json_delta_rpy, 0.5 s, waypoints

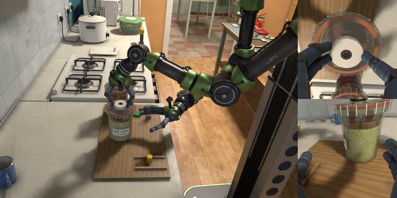R 521 -30 117, 97 21 -16, 21 -98 0, 123, tips 0 -70 145, 12 70 146, -12 69 146. L 640 -45 202, 0 0 -100, 100 -9 0, 47, tips 0 32 145, 12 -32 147, -12 -32 147. Base. Camera 669 843 774, -14 -84 -53, -99 13 6

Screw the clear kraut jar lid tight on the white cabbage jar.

{"right": {"position": {"x": -0.8, "y": -0.3, "z": 0.4}, "thumb": {"thumb_x": 0.0, "thumb_y": 0.1, "thumb_z": -0.3}, "index": {"index_x": 0.0, "index_y": -0.1, "index_z": 0.1}, "middle": {"middle_x": 0.0, "middle_y": -0.1, "middle_z": 0.1}}, "left": {"position": {"x": -1.1, "y": -0.7, "z": -6.5}, "rotation": {"roll": 0.0, "pitch": 0.3, "yaw": -1.3}, "grip": 0.25, "thumb": {"thumb_x": 0.0, "thumb_y": -29.6, "thumb_z": -11.0}, "index": {"index_x": 0.0, "index_y": 25.2, "index_z": -7.2}, "middle": {"middle_x": 0.0, "middle_y": 25.0, "middle_z": -7.3}}, "base": {"forward": -0.1, "left": 0.0, "turn_left": 0.0}}
